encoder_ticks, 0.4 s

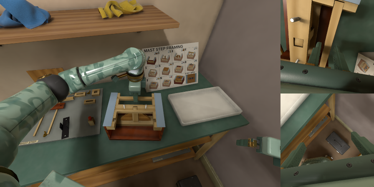R joints 25 60 -26 130 78 -104 79, 441 -311 142, 42 1 -91, 0 -100 -1, 110. L joints 71 33 -65 90 110 -123 22, 525 187 140, 0 0 -100, 95 32 0, 28. Torso joints 319. Base. Head 20 46. Camera 149 27 588, 65 24 -72, 34 -94 0
2333,2727,1751,3522,2935,865,2946,110,2852,2420,1312,3068,3297,647,2294,28,319,0,0,2048,2275,2572

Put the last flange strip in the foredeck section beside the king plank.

2333,2727,1751,3522,2935,865,2946,110,2859,2422,1310,3071,3306,642,2300,28,319,0,0,2048,2274,2572
